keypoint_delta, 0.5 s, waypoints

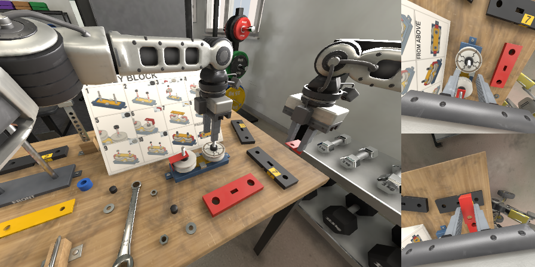R 263 256 312, 0 100 0, 43 0 -90, 25. L 30 252 354, 0 100 -1, 43 0 -90, 37. Base. Head 0 36. Camera 378, 0 58 81, 100 0 0

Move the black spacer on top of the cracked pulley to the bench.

R500500500510499478489500522 L514555508501500501501500501 B500500500 E500500
